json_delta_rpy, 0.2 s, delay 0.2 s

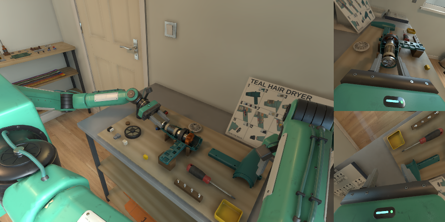R 482 -627 211, -1 0 -100, 33 94 -1, 68. L 605 -141 80, 2 -94 -34, -100 -2 1, 43. Base. Camera 67 -594 651, 63 51 -58, 64 -77 2

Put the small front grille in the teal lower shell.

{"left": {"position": {"x": -0.4, "y": 0.7, "z": -0.8}, "grip": 0.36}}
